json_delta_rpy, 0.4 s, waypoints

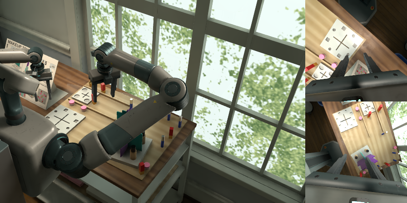R 462 -79 361, 8 15 -99, 86 -51 0, 75. L 488 359 137, -7 -7 -99, -72 70 0, 61. Base. Camera -517 -853 1372, 68 36 -64, 50 -86 5

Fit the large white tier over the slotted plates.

{"right": {"position": {"x": 4.6, "y": 24.8, "z": -32.4}, "rotation": {"roll": -0.9, "pitch": 0.8, "yaw": -17.3}, "grip": 0.90}, "left": {"position": {"x": 2.7, "y": 2.4, "z": -19.1}, "rotation": {"roll": 1.8, "pitch": -1.0, "yaw": 15.4}, "grip": 0.87}, "base": {"forward": 0.0, "left": -0.1, "turn_left": 0.0}}
